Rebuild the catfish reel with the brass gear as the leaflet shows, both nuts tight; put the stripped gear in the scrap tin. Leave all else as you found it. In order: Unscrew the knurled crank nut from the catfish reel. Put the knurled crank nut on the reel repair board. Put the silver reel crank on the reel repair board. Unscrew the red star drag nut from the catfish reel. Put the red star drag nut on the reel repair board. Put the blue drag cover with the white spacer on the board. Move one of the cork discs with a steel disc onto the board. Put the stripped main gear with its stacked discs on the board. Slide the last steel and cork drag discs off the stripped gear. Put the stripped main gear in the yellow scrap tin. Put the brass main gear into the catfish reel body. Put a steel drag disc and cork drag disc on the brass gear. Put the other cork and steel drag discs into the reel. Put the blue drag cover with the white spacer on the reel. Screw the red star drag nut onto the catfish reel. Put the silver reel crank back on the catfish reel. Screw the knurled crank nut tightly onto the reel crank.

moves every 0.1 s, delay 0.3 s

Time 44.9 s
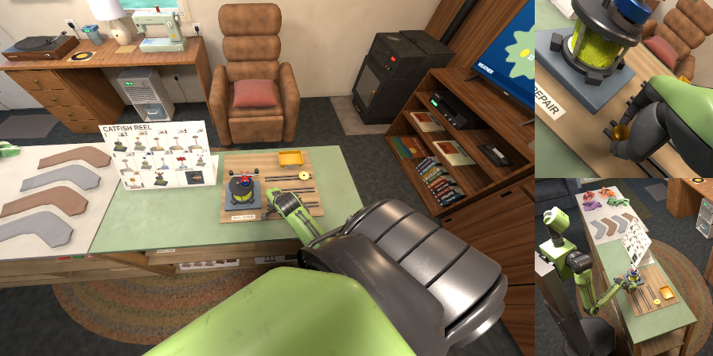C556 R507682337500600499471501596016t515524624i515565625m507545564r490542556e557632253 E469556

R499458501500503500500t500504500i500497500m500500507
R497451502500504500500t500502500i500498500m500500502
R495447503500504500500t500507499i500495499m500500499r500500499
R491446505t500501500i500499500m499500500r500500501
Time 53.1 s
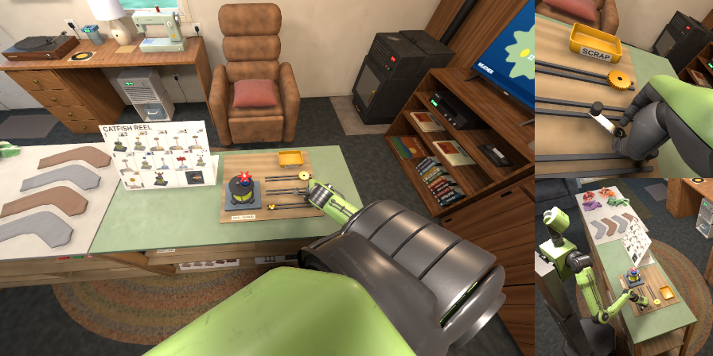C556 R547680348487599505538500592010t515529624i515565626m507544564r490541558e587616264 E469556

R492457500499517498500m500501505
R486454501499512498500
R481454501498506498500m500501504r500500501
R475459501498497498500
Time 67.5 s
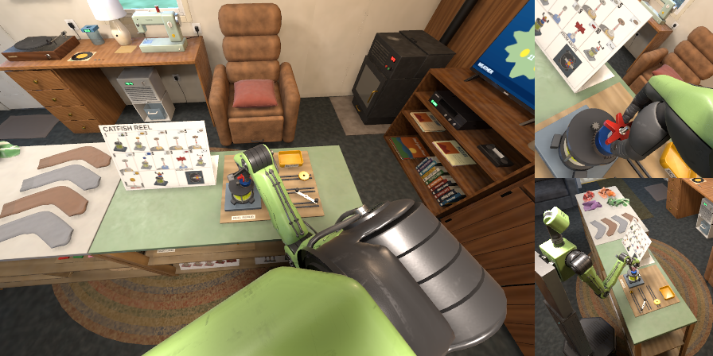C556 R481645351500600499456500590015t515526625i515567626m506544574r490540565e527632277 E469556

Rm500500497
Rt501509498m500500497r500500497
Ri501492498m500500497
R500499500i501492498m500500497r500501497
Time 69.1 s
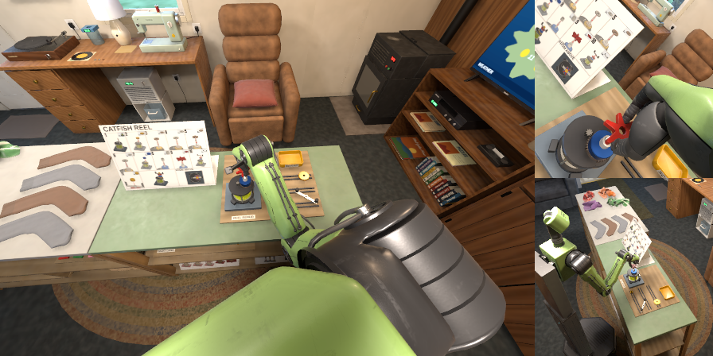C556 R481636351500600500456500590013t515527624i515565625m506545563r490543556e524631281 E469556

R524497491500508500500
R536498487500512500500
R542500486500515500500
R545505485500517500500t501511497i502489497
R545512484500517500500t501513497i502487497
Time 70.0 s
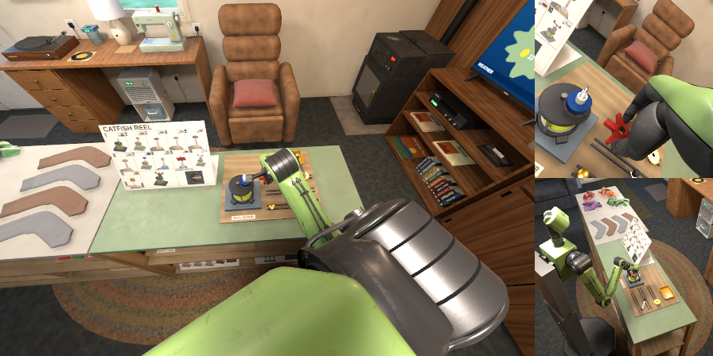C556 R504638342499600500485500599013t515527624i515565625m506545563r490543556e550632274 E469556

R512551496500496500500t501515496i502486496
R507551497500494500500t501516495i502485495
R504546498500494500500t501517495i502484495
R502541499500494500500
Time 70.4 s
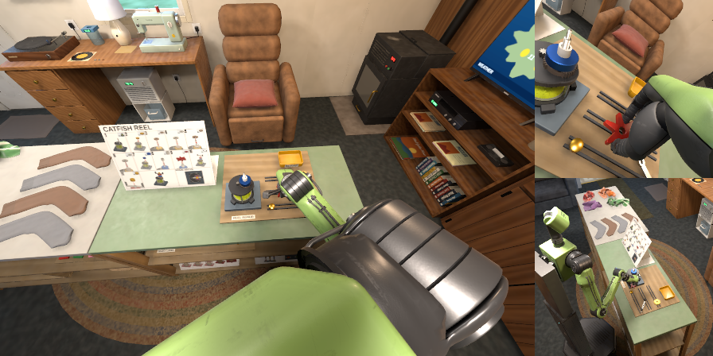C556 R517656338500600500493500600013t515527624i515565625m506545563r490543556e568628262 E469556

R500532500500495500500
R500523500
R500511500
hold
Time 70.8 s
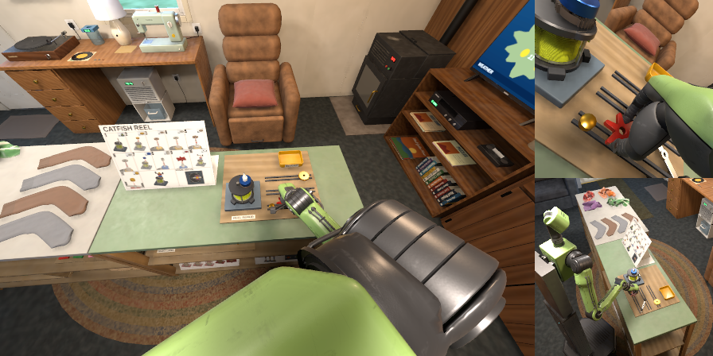C556 R519676337500600499484501599012t515528624i515565625m506545563r490543556e569628255 E469556

R500500500
hold
hold
R500500500501499500500t500513497i502488497
R500501500t500504499i501496499
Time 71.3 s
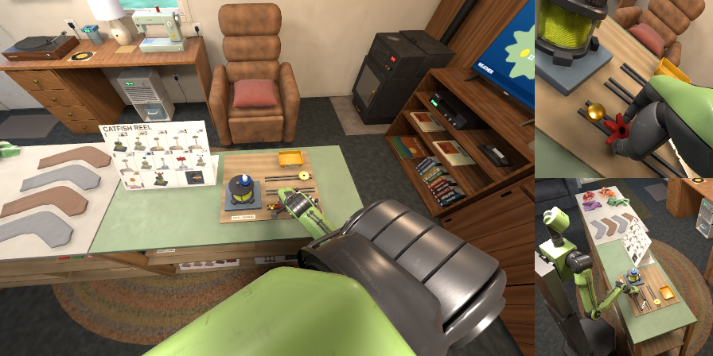C556 R519683337500600499482501598012t515528624i515565625m506545563r490543556e568628254 E469556

R500501500500500500500t500499500i500501500
Rt501498500i500502500
Rt501497500i500503500
R500498500t500496500i500504500
R500491500500501500500t500493500i500507500m500499505r500498504
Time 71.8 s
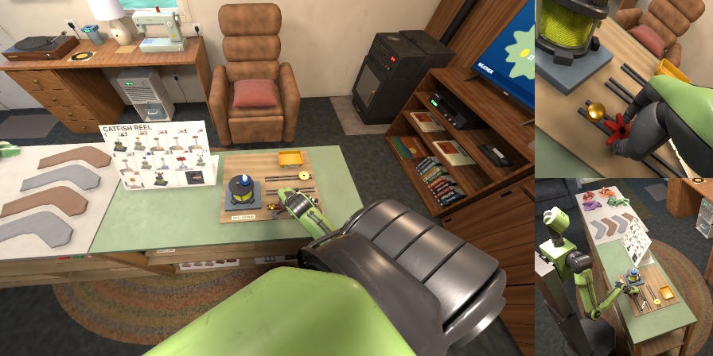C556 R519683337500600500482500598014t515527624i515566625m506545563r490543556e568628254 E469556

R500482500500502500500m500499506r500499505
R500476500500503500500t500497500i500503500m500500506r500499505
R499475500500503500500m500500506r500499506
R499484500500502500500m500500505
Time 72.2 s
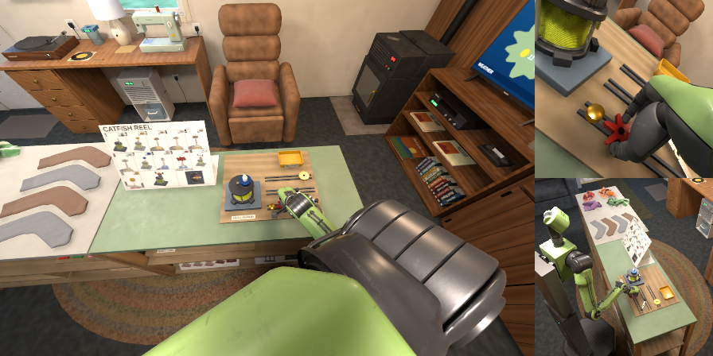C556 R519681337500600500482500598021t515522624i515571625m506545564r490542556e568628254 E469556

R500494500m500499504r500499504
Rm500500502
hold
hold
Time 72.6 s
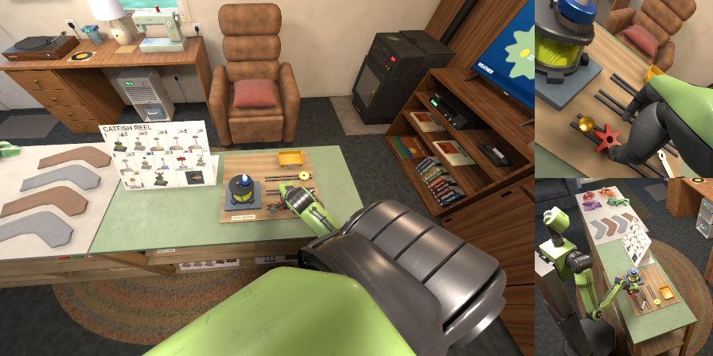C556 R519672337500600500486500599026t515519624i515574625m506544572r490540564e570627256 E469556

Rt500497501i501505501m500500505
Rt500488502i502515502m499501521
Rt500477501i505524501m498528544
Rt500474498i506524498m500552544
Rt500481497i507516497m501557527
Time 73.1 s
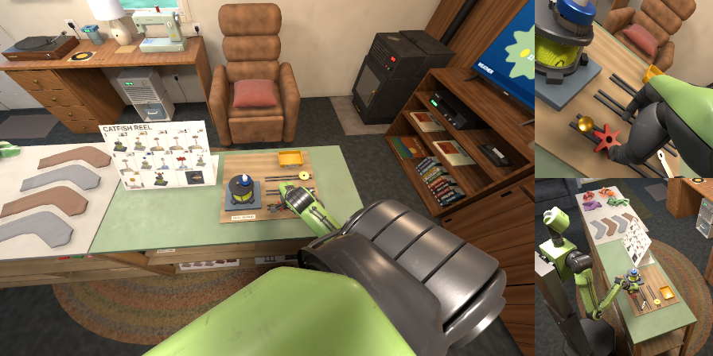C556 R519672337500600500486500599029t515517625i516578626m506543577r490540566e570627256 E469556

Rm502538507
Rm501517500
Ri500501500
R500498500t500504501i500496501m500495500
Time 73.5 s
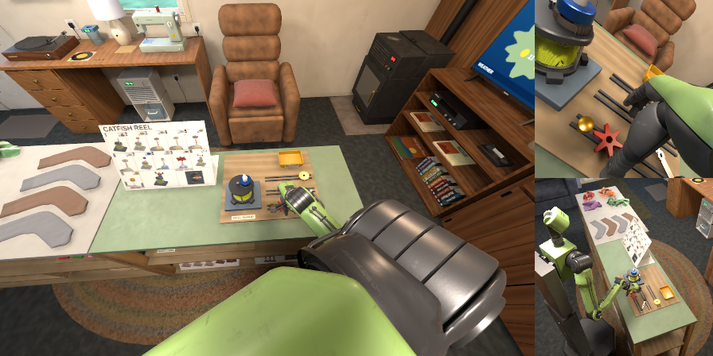C556 R519672337500600500486500599096t515490624i523604625m506596626r490540566e570627256 E469556

R500490500500502500500t500512501i500489501m500488500
R499479500500503500500t500516501i500486501m500488500
R497467501500505500500t500513500i500489500m500488500
R496459502500506500500t500512500i500490500m500488500
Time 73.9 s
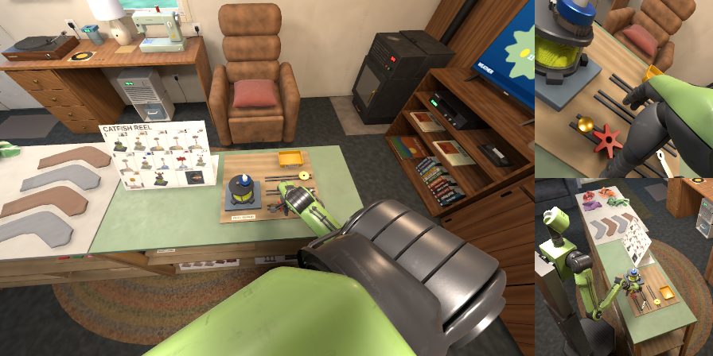C556 R519671337500600500487500599096t515490624i524603625m506602625r490540566e570627256 E469556

R491454503500505499500t500503500i500499500m500498500
R485452505499503499500t500510500i500496500m500496500r500500499
R475455509499498500500t500503500i500497500m500496500r500500501
R466462512500492500500m500495500
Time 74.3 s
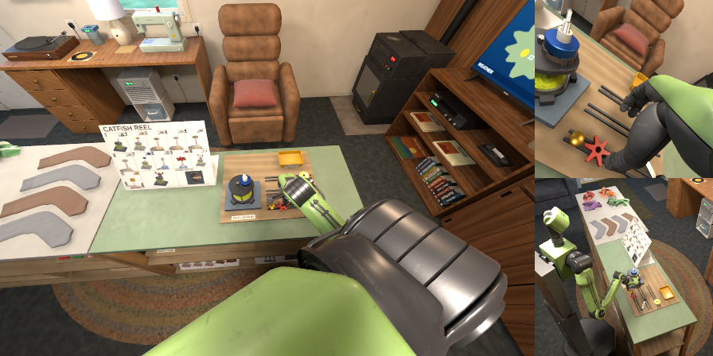C556 R518656338500600500494500600064t515508624i524587626m506586625r490540566e570627260 E469556

R459473514500486500500t500499500i500501500m500499500r500500501
R455484515500483500500t500507500i500498500m500497500r500500499
R454493516500482500500t500499500m500499500r500500499
R455498515500483500500t500504500m500497500
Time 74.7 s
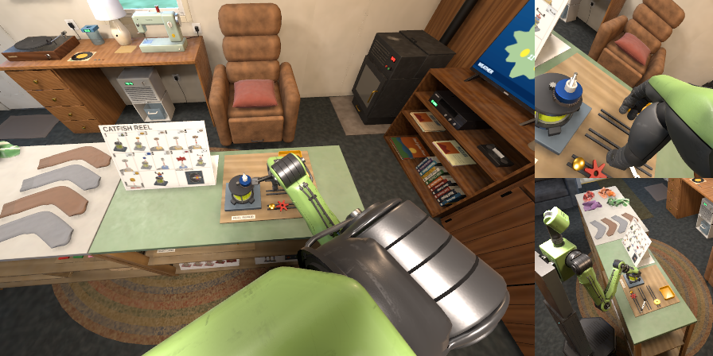C556 R506637342500600500487500599057t515512624i524584626m506583625r490540566e554631273 E469556

R461501513500486500500t500496500m500501500
R471503509500490501500
R484502505501495501500
R495501501
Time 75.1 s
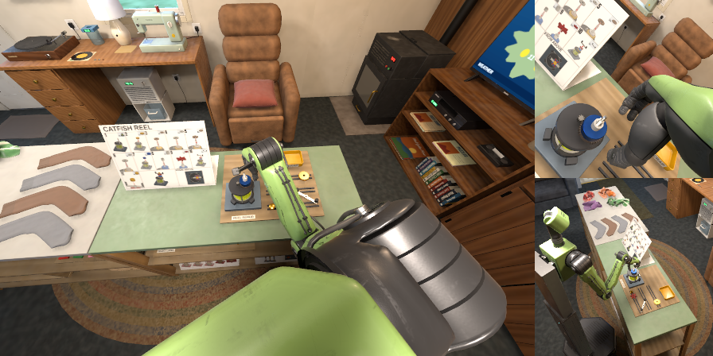C556 R487635349500600499462501593053t515514624i524583626m506581626r490540566e531632280 E469556

hold
R500500499500500500500
hold
R499501500
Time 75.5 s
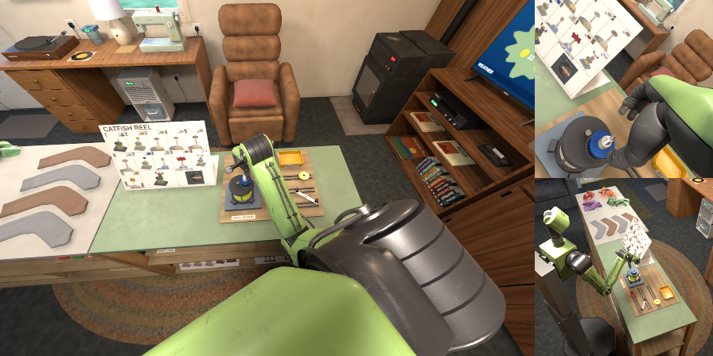C556 R481635351500600500456500590056t515511624i524583626m506582625r490540566e524631282 E469556

R500510500
R500521499
R500528499
R499530500500500500500
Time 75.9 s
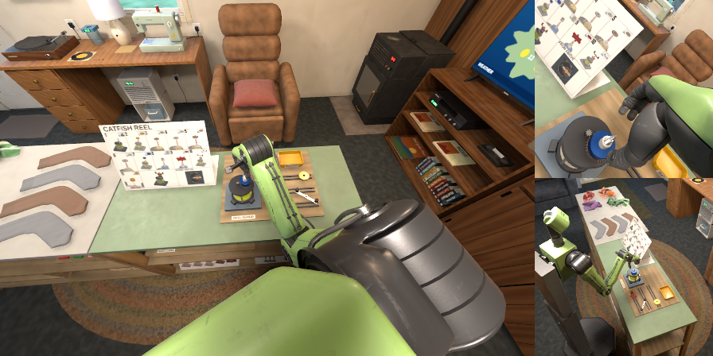C556 R480636351500600500456500590056t515511624i524583626m506582625r490540566e524631281 E469556

R500528500
R500522500t500504500i500496500m500496500
R500512500t500505500m500495500
R500504499t500505500i500495500m500495500
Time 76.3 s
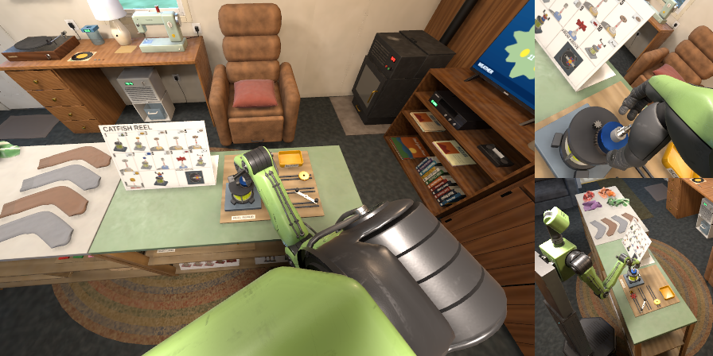C556 R480648351500600499456501590056t515511624i524583626m506582625r490540566e527632276 E469556

Rt500504500i500495500m500495500
Rt500504500i500494500m500495500
Rt500504500i500494500m500495500
Rt500499500i500494500m500500499
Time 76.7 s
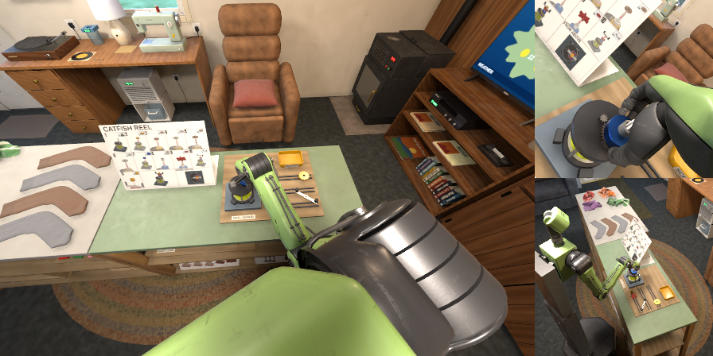C556 R481653351500600499456501590047t515516625i524578626m506577626r490540566e528633274 E469556

R500500500t500504499i500498499m500498499
Rt500509499i499496499m500496499r500500498
Rt501513498i499495499m500494499r500500497
hold
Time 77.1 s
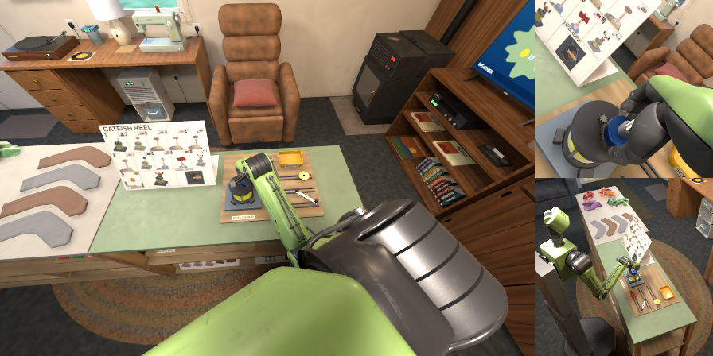C556 R480653351500600499456500590043t515516625i524573626m506575625r490540566e529633273 E469556

Rt501512498i499493499m500493498r500500497
Rr500500497
hold
Rr500501497
R500498500
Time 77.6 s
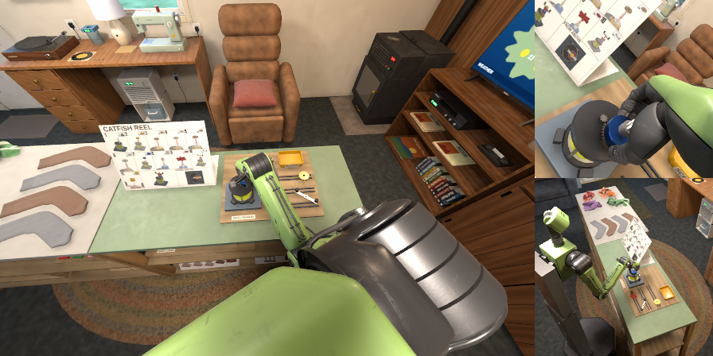C556 R481653351500600499456500590041t515518624i524574626m506575625r490540562e528633274 E469556

R500496500
R500490500r500501498
R500483500
R499476500
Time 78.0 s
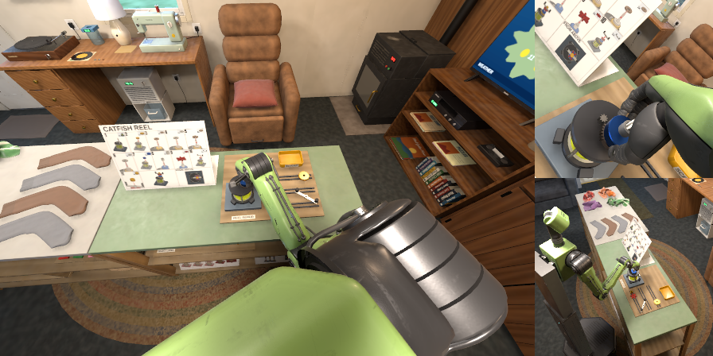C556 R481653351500600499456500590041t515518624i524573626m506574625r490541559e528633274 E469556

R499471500r500501499
R500470500
R500473500
R500484500
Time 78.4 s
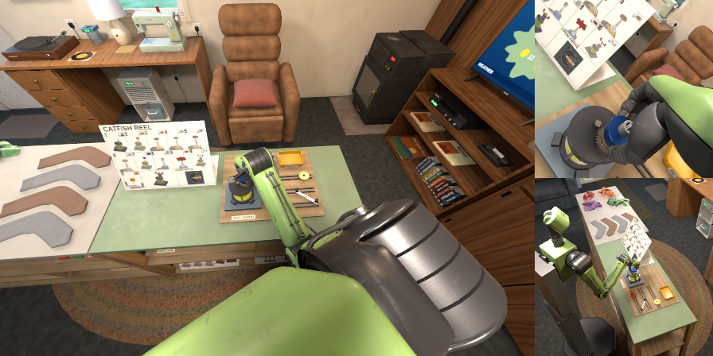C556 R481646351500600500456500590041t515518624i524573626m506574625r490542557e527632276 E469556

hold
R500499500
hold
R501499500500501500500
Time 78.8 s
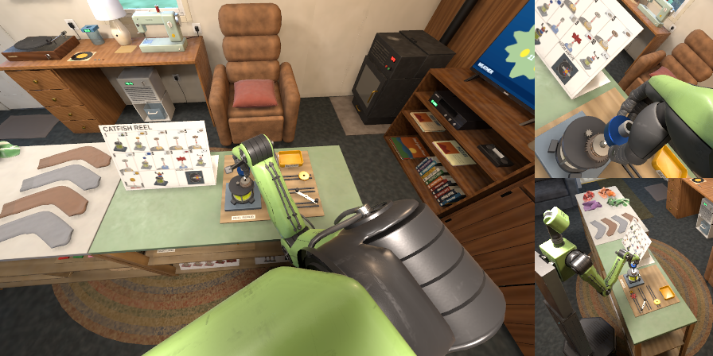C556 R481635351500600500456500590041t515518624i524573626m506574625r490543556e524631282 E469556

R510499498500504500500
R522498495500508500500
R533498492500512500500
R539498491500515500500
R541500491500516500500
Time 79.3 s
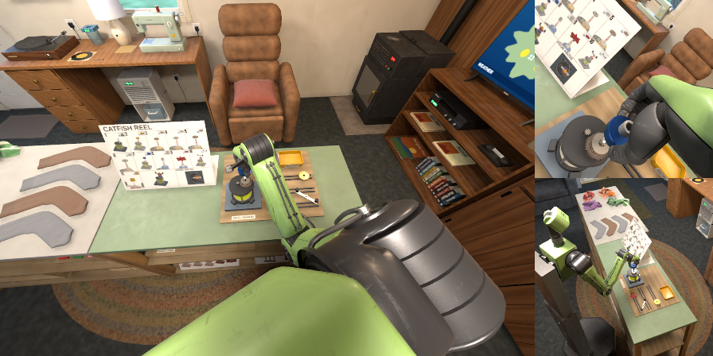C556 R482635351500600500458500591041t515518624i524573626m506574625r490543556e526631282 E469556

R540502491500517500500
R539504491499517500500
R538506492499517499500
R538510492500517499500
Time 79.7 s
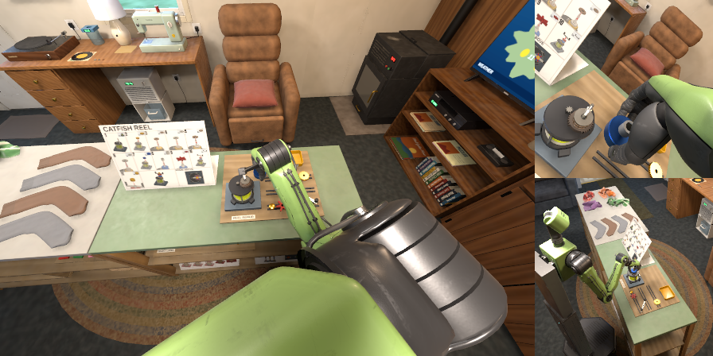C556 R498634347500600500478500598041t515518624i524573626m506574625r490543556e541632280 E469556

R538516492500516500500
R536525492500513500500
R533534493500510499500
R527540494500503499500
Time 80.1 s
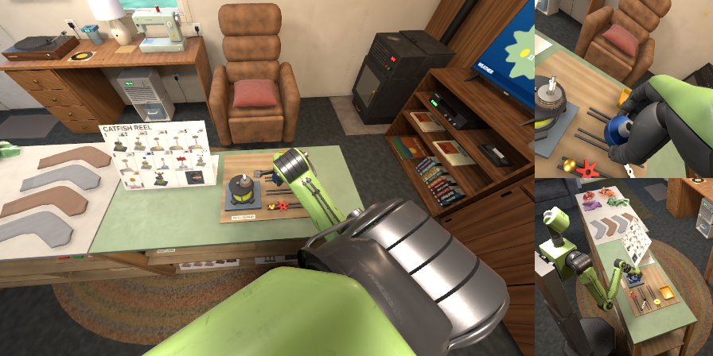C556 R515637343500600500505500600041t515518624i524573626m506574625r490543556e560629276 E469556

R520545495500496500500
R513547496500491500500
R508547498500489500500
R503543499500489500500
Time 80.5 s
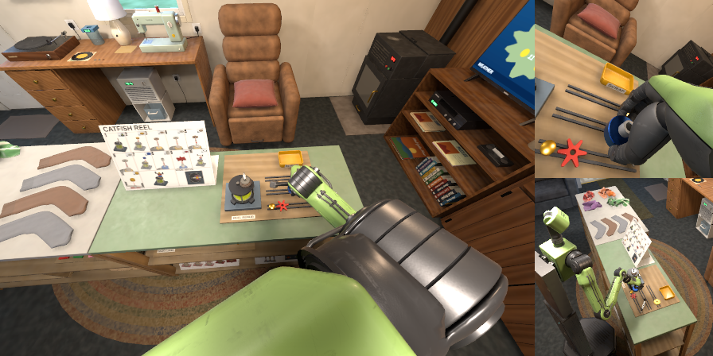C556 R529651339500600500518500598041t515518624i524573626m506574625r490543556e578622267 E469556

R501537499500491500500
R500529499500493500500
R500521500501495500500
R500511500
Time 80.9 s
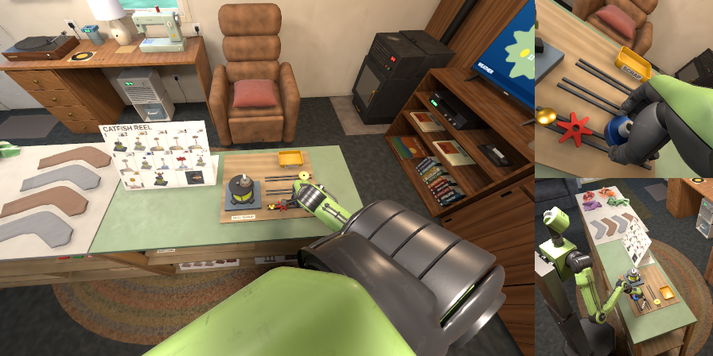C556 R533672338501600499504501600041t515518624i524573626m506574625r490543556e582620259 E469556

hold
R500500500500500500500
hold
Rt500509499i500495499m500496499
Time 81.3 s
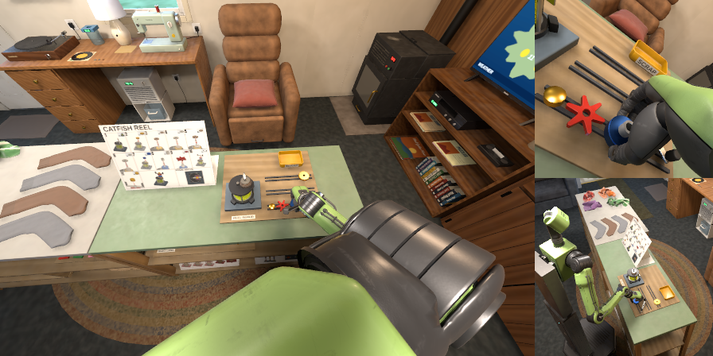C556 R533681338500600500496500600041t515518624i524573626m506574625r490543556e580622256 E469556

Rt500503500i500498500m500498500
R500500500t500499500i500501500m500501500
Rt500498500i500503500m500502500
Rt500497500i500504500m500504500
Rt500496500i500504500m500504500
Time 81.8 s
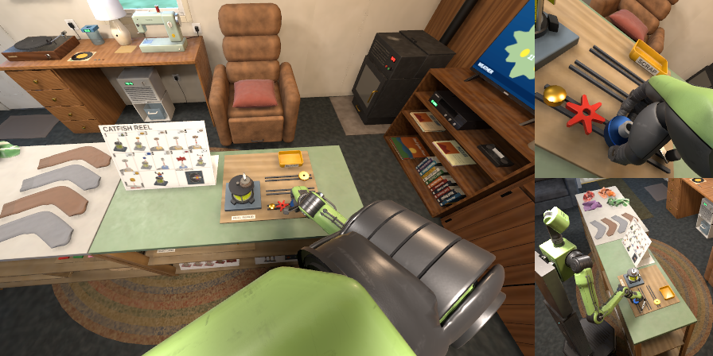C556 R533682338500600500496500600042t515517625i524573626m506575625r490543556e580622256 E469556

R499499500t500495500i500507500m500506500r500498504
R499490500500502500500t500497500m500504500r500499505
R500478500500504500500t500502500i500499500m500499500r500498509
R500467500501507500500t500508499i500494499m500496499r500499506
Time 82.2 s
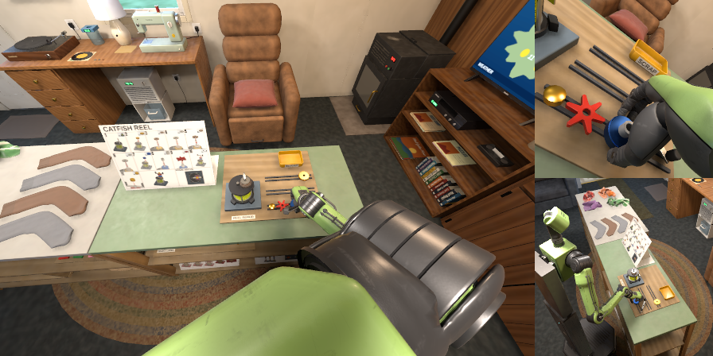C556 R533682338500600500496500600050t515513625i524578626m506579625r490543556e580622256 E469556

R498458500501509500500t500504500i500498500m500497500r500499504
R494451501501510500500t500503500i500499500m500498500
R490449502500511500500t500506500i499497500m500497500r500500499
R483449504500507499500t500501500i500498500m500499500r500500501
